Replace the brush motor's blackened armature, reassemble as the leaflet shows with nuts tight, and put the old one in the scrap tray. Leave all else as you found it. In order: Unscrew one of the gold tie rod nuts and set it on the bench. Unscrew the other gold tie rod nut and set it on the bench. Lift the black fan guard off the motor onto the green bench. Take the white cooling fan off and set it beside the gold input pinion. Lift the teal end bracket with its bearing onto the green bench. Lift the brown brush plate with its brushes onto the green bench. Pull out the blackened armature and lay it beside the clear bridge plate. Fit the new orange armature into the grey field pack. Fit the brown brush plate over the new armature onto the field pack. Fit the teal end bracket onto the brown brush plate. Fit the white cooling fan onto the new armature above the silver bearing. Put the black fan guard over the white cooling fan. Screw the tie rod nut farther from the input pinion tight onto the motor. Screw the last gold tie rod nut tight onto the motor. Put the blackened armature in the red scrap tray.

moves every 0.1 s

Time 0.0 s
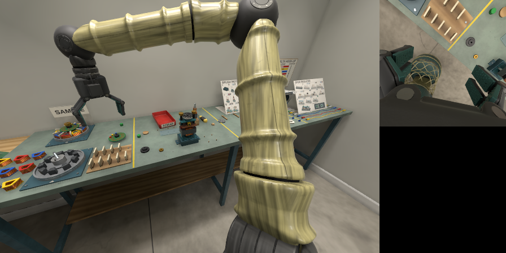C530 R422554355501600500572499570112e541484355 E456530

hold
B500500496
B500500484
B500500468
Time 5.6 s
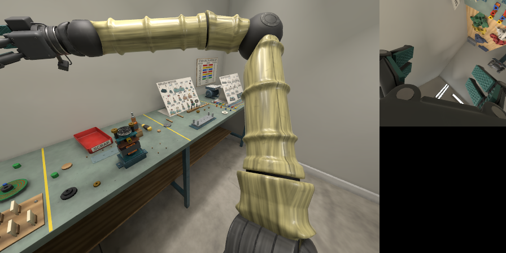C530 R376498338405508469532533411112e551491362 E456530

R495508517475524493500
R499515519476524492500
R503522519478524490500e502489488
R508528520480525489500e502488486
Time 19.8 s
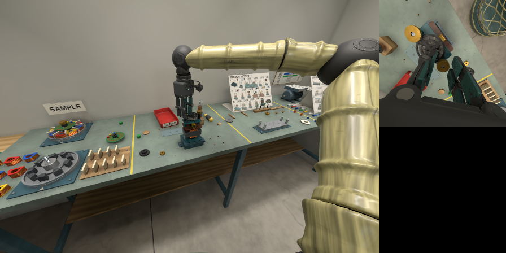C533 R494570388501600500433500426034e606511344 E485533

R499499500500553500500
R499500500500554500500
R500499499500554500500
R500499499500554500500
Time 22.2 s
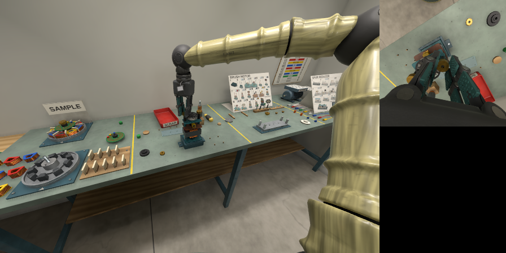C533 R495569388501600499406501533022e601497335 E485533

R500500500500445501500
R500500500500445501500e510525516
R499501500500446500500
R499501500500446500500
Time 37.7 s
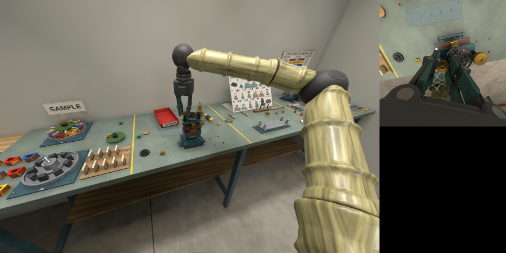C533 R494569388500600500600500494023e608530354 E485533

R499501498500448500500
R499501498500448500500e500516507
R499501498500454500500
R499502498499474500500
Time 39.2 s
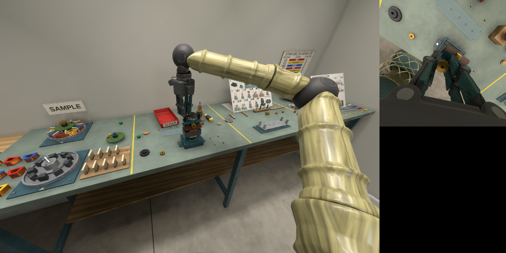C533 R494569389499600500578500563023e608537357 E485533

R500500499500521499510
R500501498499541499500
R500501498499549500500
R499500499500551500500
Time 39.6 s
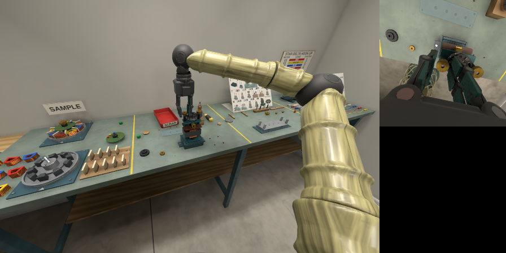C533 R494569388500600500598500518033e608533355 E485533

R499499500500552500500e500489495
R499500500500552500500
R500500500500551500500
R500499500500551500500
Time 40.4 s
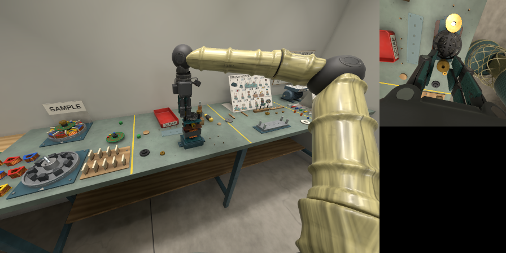C533 R494569388501600500516500401033e607520349 E485533

R499499500500552500500
R499499499500552500500
R500499499500551500500
R500500500500551500500e498485491
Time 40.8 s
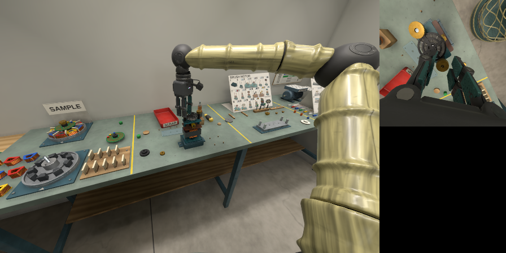C533 R494569388501600499441500419033e606513345 E485533

R500500500500552500500
R499500499500553500500
R499499499500553500500
R500499499500554500500
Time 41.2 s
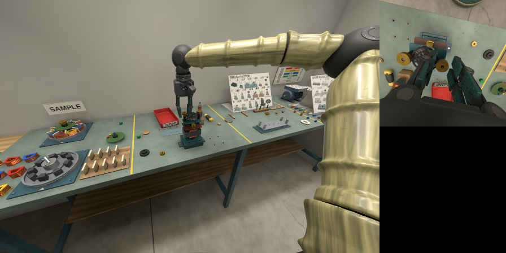C533 R494569388501600499403500477033e604505340 E485533

R500499500500555500500
R499499500500554500500e492481487
R499499500500554500500
R500500500500554500500
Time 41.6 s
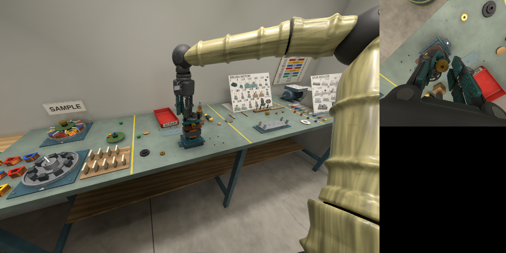C533 R494569388500600499424501565033e600495334 E485533

R500499499500554500500
R499499499500554500500
R499500499500550500500
R500500499500531500500
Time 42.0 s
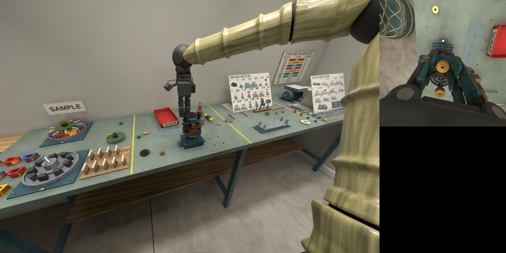C533 R494569388500600500495500600033e594484325 E485533

R500499500
hold
hold
R499500499500477499467
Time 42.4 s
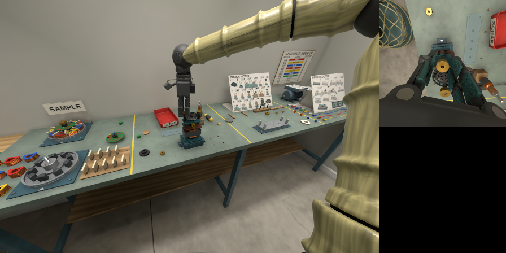C533 R494569388500600500504500600033e593483324 E485533

R500500499500454499500e516524519
R501501501500446500500
R500501500500445500500
R500501500500445500500
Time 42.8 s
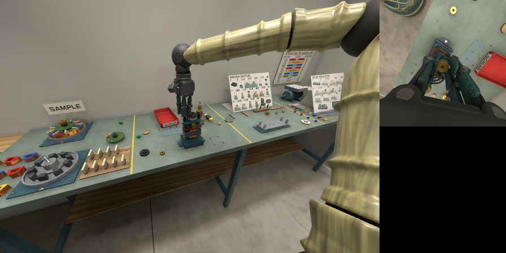C533 R494568388501600500434501575023e599493332 E485533

R500501500500445500500
R500501500500446500500
R500501501500446500500
R499501501500446500500e508524516
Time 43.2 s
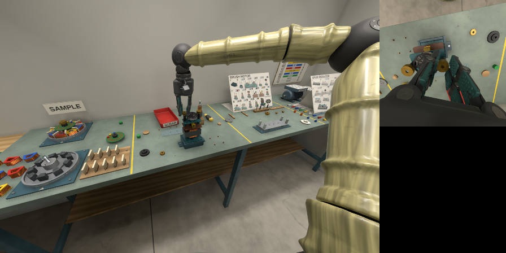C533 R494568388501600499400501502023e604503339 E485533

R499501501500446500500
R499501501500446500500
R499501501500447500500
R499501501500448500500
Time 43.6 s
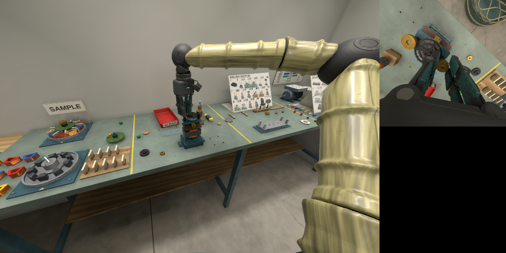C533 R494568388501600499431500428023e606512345 E485533

R499501501500449501500
R499501500500448501500
R498501500500448500500e502519511
R498501500500448500500
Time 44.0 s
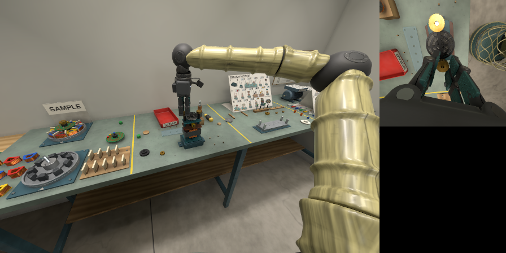C533 R494568388501600500502500400023e607519349 E485533

R498501500500448500500
R498501500500448501500
R498501500500448501500
R498501500500448500500
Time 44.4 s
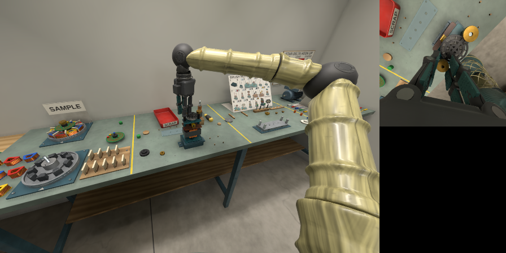C533 R494568388500600500566499425023e608526352 E485533

R498501500501448500500e500517509
R498501500500448501500
R499501500500448501500
R499501500500448500500
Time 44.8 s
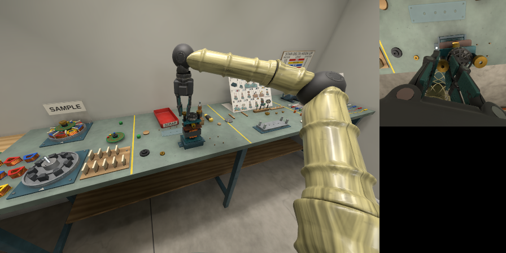C533 R494569388500600500600500504023e608533355 E485533

R499501499500448500500
R499501500500455500500
R499501500500475500500
hold
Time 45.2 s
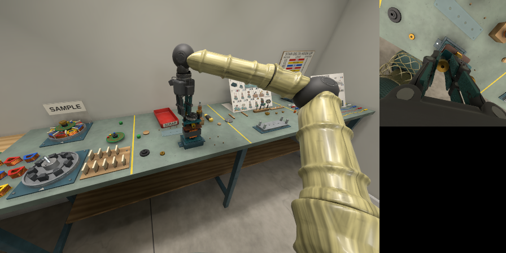C533 R494569388500600499579500561023e607536357 E485533

R499501499500499500500
hold
hold
R499500500
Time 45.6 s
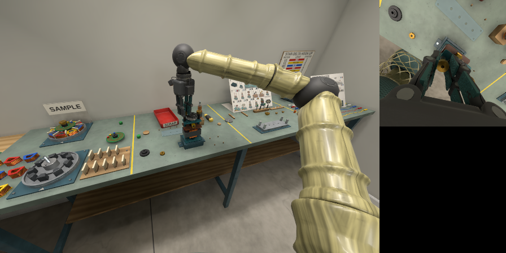C533 R494569388500600500578500562023e607536357 E485533

R499498500e499502501
R499496500e499501501
R500495499e499499500
R500496499
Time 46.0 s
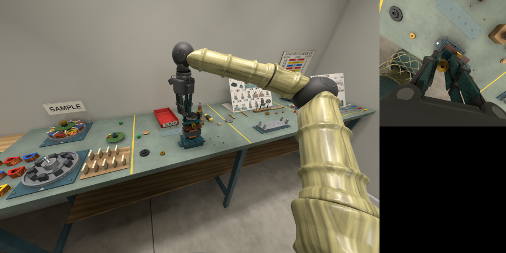C533 R494567388500600499578500562023e607536357 E485533

hold
R499499500
hold
R499498499
R499492499500503500500
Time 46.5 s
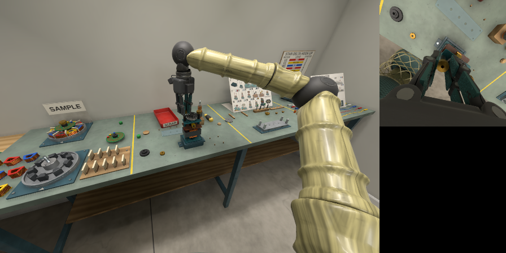C533 R494567388500600499578500562023e607536357 E485533

R497486497500507500500
R489487490500512500500
R479492483501518500500
R469504475500525499500
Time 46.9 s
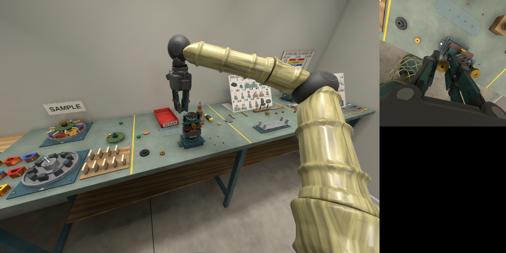C533 R489562384500600500589500546023e603531357 E485533

R462516469500531500500
R460527468500534500500
R462532468500536501500
R464538470500536501500e474496507
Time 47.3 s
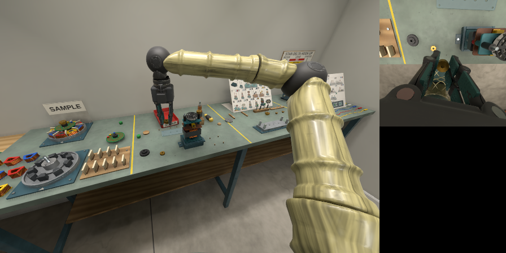C533 R475571372501600501600499504023e592525359 E485533

R467542472499536501500
R471547476499536501500
R475549480500536501500
R480552484500535500500
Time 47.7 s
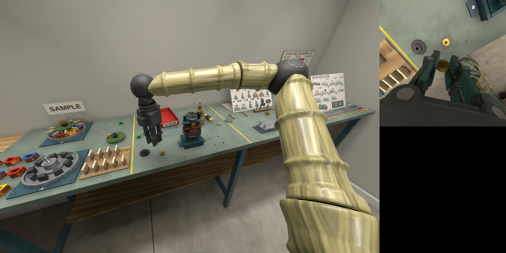C533 R460592360501600500583499445023e579524362 E485533

R486551489500532500500
R493543494500524501500
R498532498500515501500
R500521500
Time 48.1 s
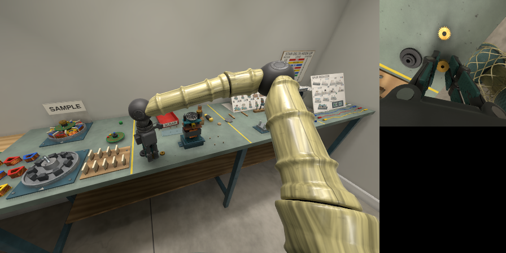C533 R456611357501600500558499418023e572526364 E485533

R500513500
R500506500500500500500
hold
hold
R500500500
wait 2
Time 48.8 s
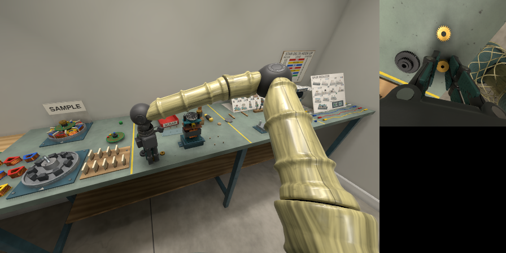C533 R456614357501600500557499418023e572527365 E485533

hold
R500500500500500500519
R500501500
hold
R499500499
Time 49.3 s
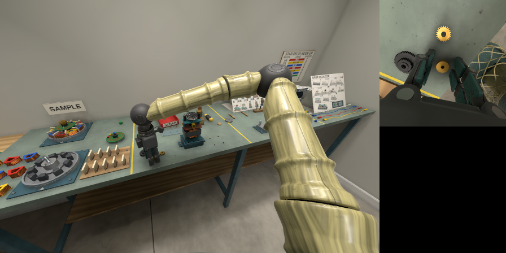C533 R456615357501600500557499418042e572528365 E485533

hold
hold
R500496500500503500500
R500487500500509500500
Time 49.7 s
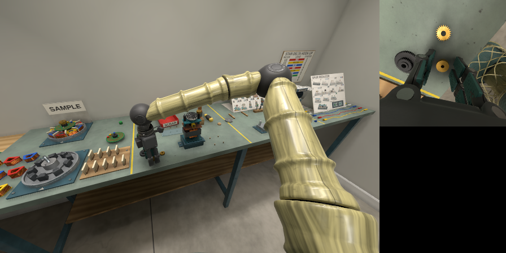C533 R456614356501600500555499417042e572527365 E485533

R501476501500519500500
R504467503500534500500
R508463505500545500500
R511462507500549500500
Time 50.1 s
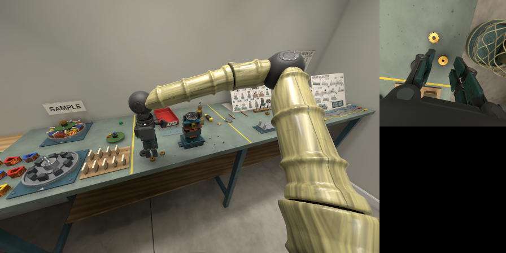C533 R458601358501600500510500401042e575516359 E485533

R514465509500549500500
R517467511499549500500
R519468513499550500500
R521469514500549500500
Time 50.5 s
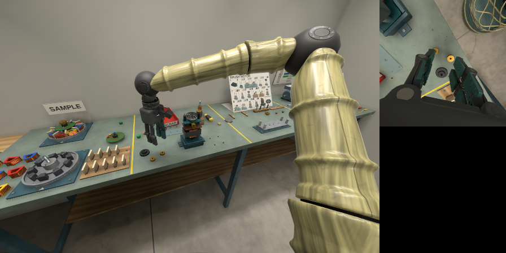C533 R465586363500600499439499421042e582504349 E485533

R522471515500549500500
R524473515500549500500
R525474517500549500500e515479475
R526476517500549499500e513480475
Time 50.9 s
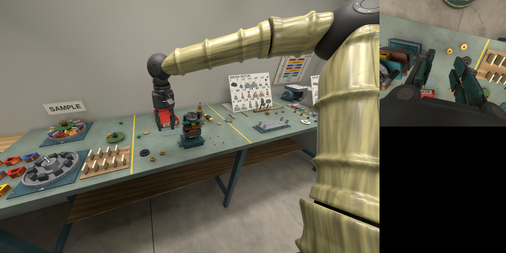C533 R474575369499600499403499476042e590493337 E485533

R526478518500549499500e510480474
R527479519500549499500e509480474
R528481519500549499500
R529483520500549500500
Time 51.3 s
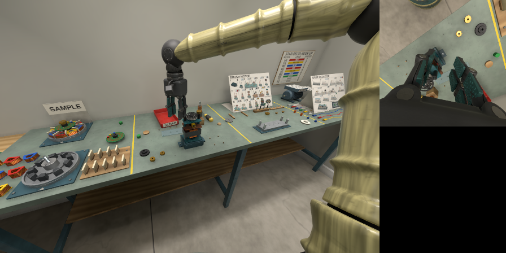C533 R488565378500600500418500557042e594485326 E485533

R530485520500549500500
R531487520500549499500
R531491521500549499500
R531497522500549499500
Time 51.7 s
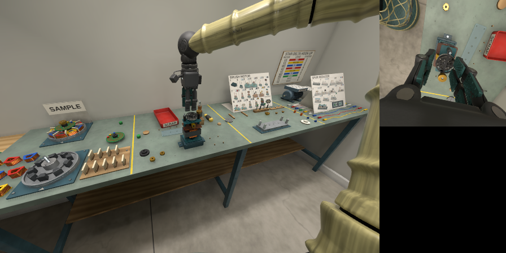C533 R502559388499600500480500598042e595478315 E485533

R528504520500547499500
R520515514500542499500
R512522508500532499500
R505522503500516499500
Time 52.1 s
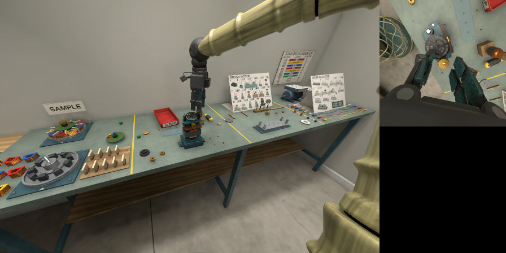C533 R512565394500600499541501591042e590473310 E485533

R501517501
R499508500
hold
R499499499
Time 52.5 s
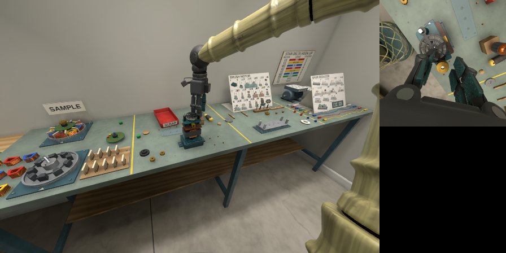C533 R512569394501600499544500590042e589473311 E485533

hold
R500500500500500500460
R500500500500500500460
R499500500500500500463
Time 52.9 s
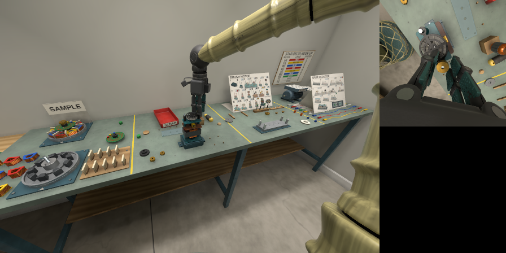C533 R512569395501600500544500590024e589473311 E485533

R499500499
R499500499500491500500
R499500499500470500500
R500500499500452500500
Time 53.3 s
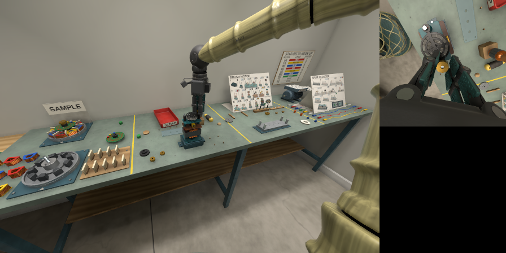C533 R512569394501600500534500594024e593475314 E485533

R500500500500446501500
R500500500499445501500e530530522
R500500500499445500500
R500500500500445500500
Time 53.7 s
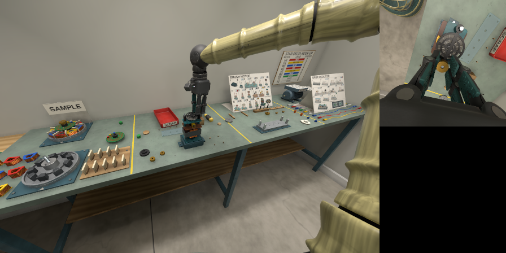C533 R512569394501600499455501589023e604487322 E485533

R499500501500445501500
R499500501500446501500
R499500501500446500500
R499500501500445500500
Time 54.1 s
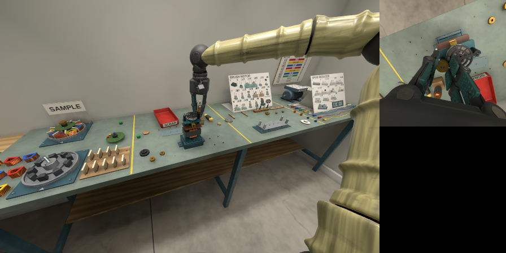C533 R512569394501600499404501527023e611497329 E485533

R499500501500445501500
R499500501500445501500
R498500501500445500500
R498500501500445500500
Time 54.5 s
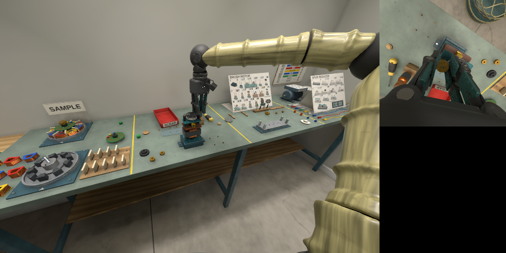C533 R512569394502600500422501438023e615506334 E485533

R498500500500446501500e507522513
R498500500500447501500
R498500500500448500500
R497500501500448500500
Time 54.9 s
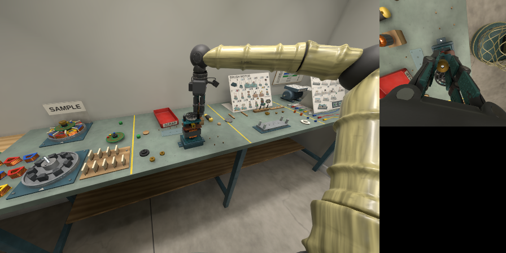C533 R512569394501600500481500402023e618514339 E485533

R497500500499448501500
R497500500499448501500
R498500500500447500500
R497500500500447500500
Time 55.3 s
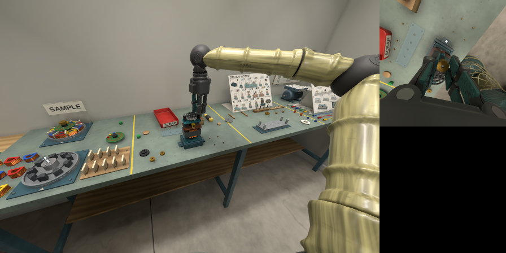C533 R512569394501600500564499423023e619521342 E485533

R497500500500448501500
R498500500500448501500e502517508
R498500500500447501500
R498500500500447500500
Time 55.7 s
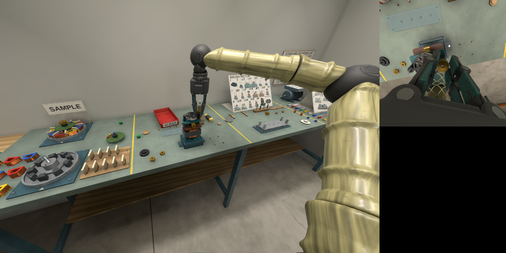C533 R512569394501600500598499483023e620527345 E485533

R498500500500448500500
R498500500500448500500
R498500500500461500500
R498500500500483500500
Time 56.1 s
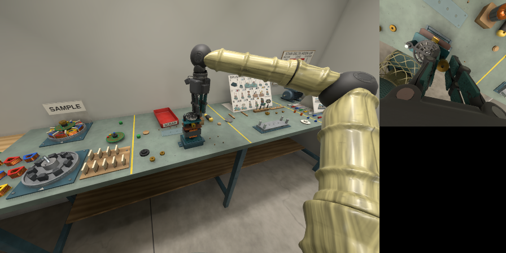C533 R512569394501600500580499559023e620531347 E485533

R498500500500496500500
hold
R499500500
hold
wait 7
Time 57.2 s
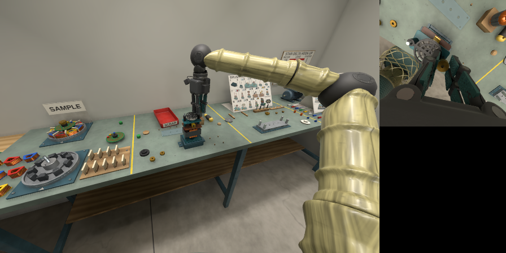C533 R512569394501600500578499562023e620531347 E485533

R499500500500522500511
R498500500500544500500
R498500499500551500500
R500500499500552500500
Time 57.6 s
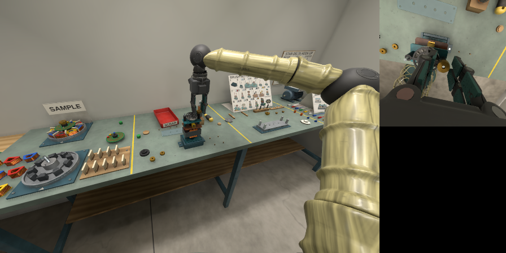C533 R511569394501600500599499515034e620527346 E485533

R501499500500552500500
R500499500500552500500
R499500499500552500500e499489494
R500499499501551500500
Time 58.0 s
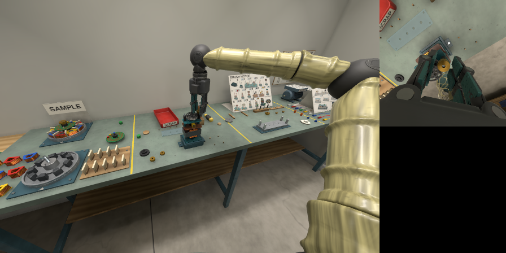C533 R512569394501600500579499439034e619522343 E485533

R500499500501551500500
R499499500500552500500
R499500499500552500500
R500500500500551500500
